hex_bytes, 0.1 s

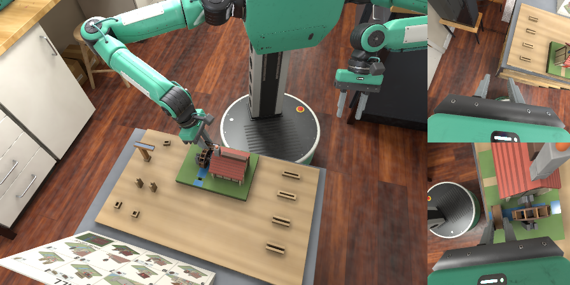R -98 795 543, 34 93 -11, -32 0 -95, 21. L 333 662 533, -13 85 -52, -97 0 23, 40. Camera 848, -8 82 57, 100 9 0

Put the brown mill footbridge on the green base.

7F77FF81B800800800FFA800800800800800800A28
